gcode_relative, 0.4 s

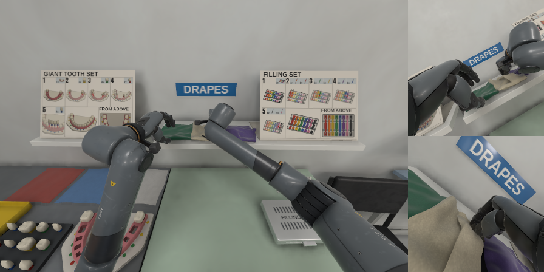R 797 -43 1130, 44 0 -90, 90 3 44, 0, tips 17 43 122, 24 52 125, 6 48 123, -14 43 57. L 599 123 1204, 60 -30 -74, -76 8 -65, 40, tips 17 -18 123, 26 -75 125, 6 -75 125, -13 -41 66. Base. Head 0 30. Camera 140 0 1452, 87 0 -50, 0 -100 0

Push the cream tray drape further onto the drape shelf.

T1 G91 G1 X9.1 Y-0.3 Z-0.3
T2 G91 G1 X0.0 Y0.0 Z0.0 A0.0 B0.0 C0.0 S40.2
